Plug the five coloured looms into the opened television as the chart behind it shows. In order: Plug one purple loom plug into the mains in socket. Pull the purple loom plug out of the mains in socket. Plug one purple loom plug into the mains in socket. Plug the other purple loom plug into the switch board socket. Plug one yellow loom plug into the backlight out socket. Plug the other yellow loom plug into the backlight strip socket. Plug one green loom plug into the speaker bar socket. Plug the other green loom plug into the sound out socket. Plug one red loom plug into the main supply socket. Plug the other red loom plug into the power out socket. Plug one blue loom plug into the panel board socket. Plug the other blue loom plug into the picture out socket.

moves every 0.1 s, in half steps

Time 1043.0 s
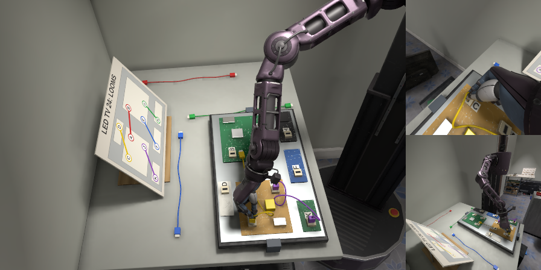C551 R520733366533587463407524473000t513535606i514545606m501543605r491536547l482535543e542651441

hold
hold
hold
hold
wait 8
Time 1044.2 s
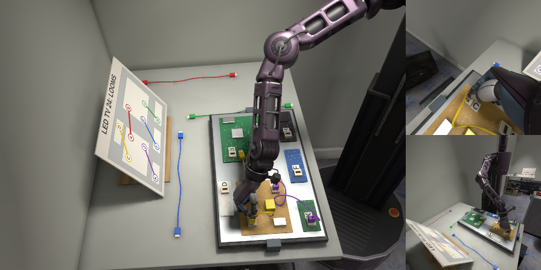C551 R520733366533587463407524473000t513535606i514545606m501543605r491536547l482535543e542651441

hold
hold
hold
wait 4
Rm499503502
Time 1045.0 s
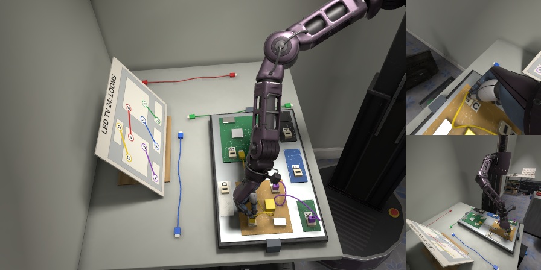C551 R520733366533587463407524473000t513535606i514545606m501543605r491536547l482535543e542651441

hold
hold
hold
hold
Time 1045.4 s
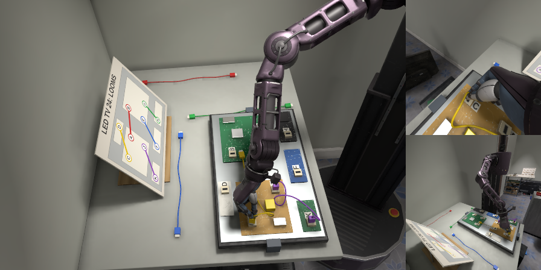C551 R520733366533587463407524473000t513535606i514545606m501543606r491536547l482535543e542651441

hold
hold
hold
hold
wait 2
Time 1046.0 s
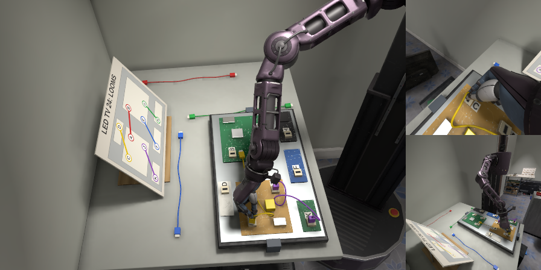C551 R520733366533587463407524473000t513535606i514545606m501543606r491536547l482535543e542651441

hold
hold
hold
hold
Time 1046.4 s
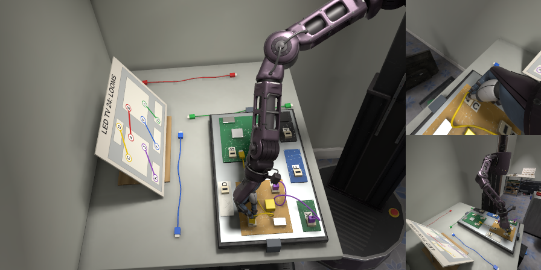C551 R520733366533587463407524473000t513535606i514545606m501543606r491536547l482535543e542651441

hold
R503498503
R504498507e496492501
R504500514e494492507
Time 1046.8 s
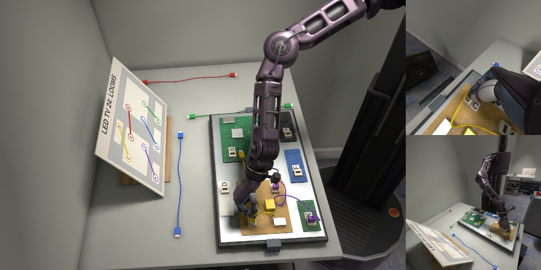C551 R520733366533587463407524473000t513535606i514545606m501543606r491536547l482535543e542650441

R506500516e494496513
R504502514e498502514
R503504509
R505506506
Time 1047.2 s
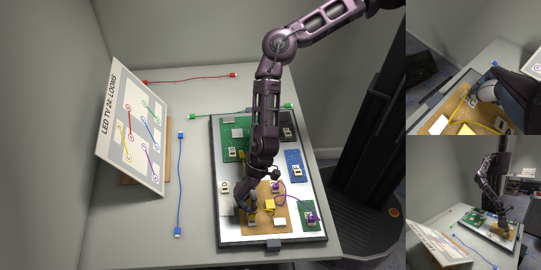C551 R520734369533587463407524473000t513535606i514545606m501543606r491536547l482535543e541650443

R504504501
hold
hold
hold
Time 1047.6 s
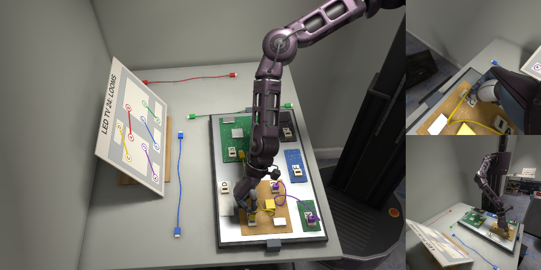C551 R520734369533587463407524473000t513535606i514545606m501543605r491536547l482535543e541650444

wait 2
R502500499502500501500
R503498497504498499500
R502496492511494499500
R500494487518488497500
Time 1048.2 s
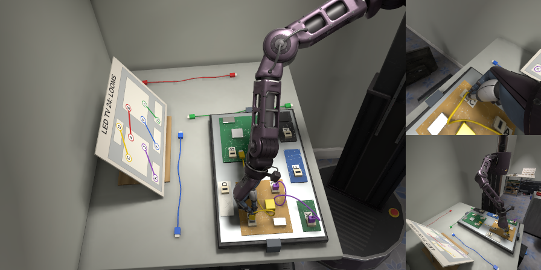C551 R520734368534589468407526472000t513535606i514545606m501543606r491536547l482535543e541649442

R497494482526484495500
R498494479528482496500
R501494482522484496500
R503496490516490496500
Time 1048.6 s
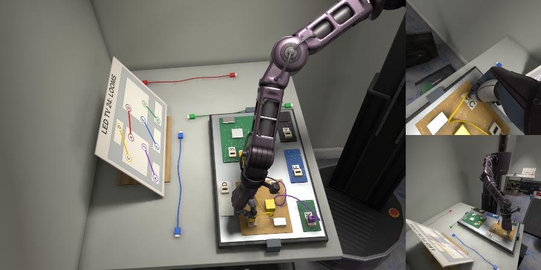C551 R519733365539591488412534467000t513535606i514545606m501543606r491536547l482535543e545648431

R503498497
hold
R502498501
hold
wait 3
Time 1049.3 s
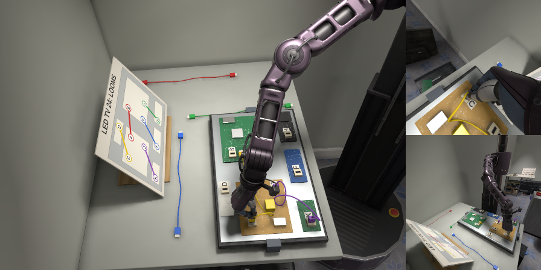C551 R519734365540591490412535467000t513535606i514545606m501543606r491536547l482535543e546648429

R504500501
R504502499
R504504499
R504504499
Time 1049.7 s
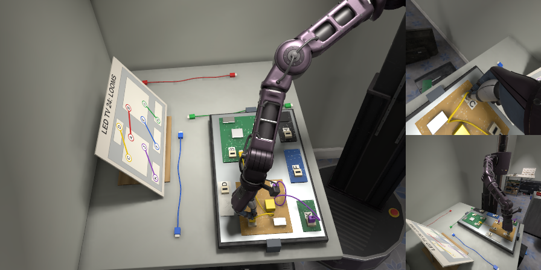C551 R519734365540591490412535467000t513535606i514545606m501543606r491536547l482535543e546649429

R504506501
R504506501
hold
hold
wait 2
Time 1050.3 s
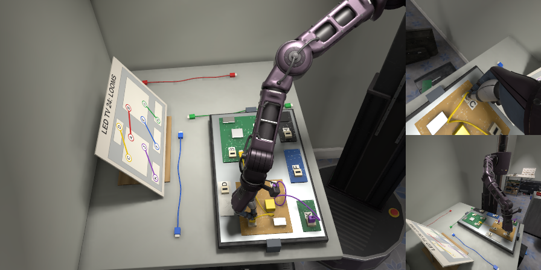C551 R519735365540591490412535467000t513535606i514545606m501542605r491536547l482535543e547649428

hold
hold
R503504503496496505500
R503506505492492512500
R504506507483490520500
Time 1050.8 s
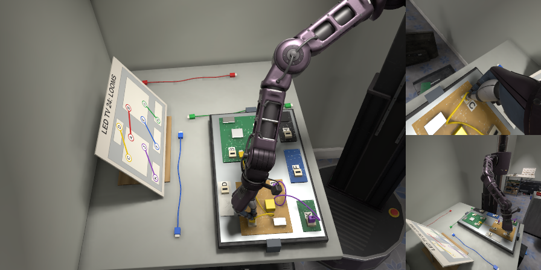C551 R519735365535593488412528463000t513535606i514545606m502542605r491536547l482535543e546649430

R505506510479486523500
R507506511481486521500e484498531
R506506508487490515500e492504525
R506504502491496508500e497506516
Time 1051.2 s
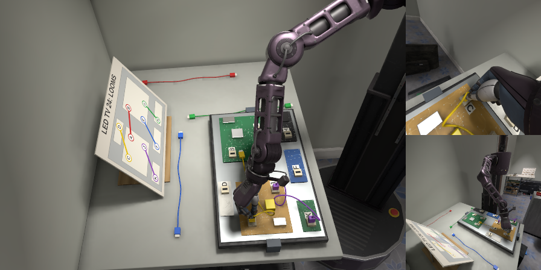C551 R519735366524595478412511453000t513535606i514545606m502542605r491536547l482535543e542648437

hold
Rm498504502
hold
hold
hold
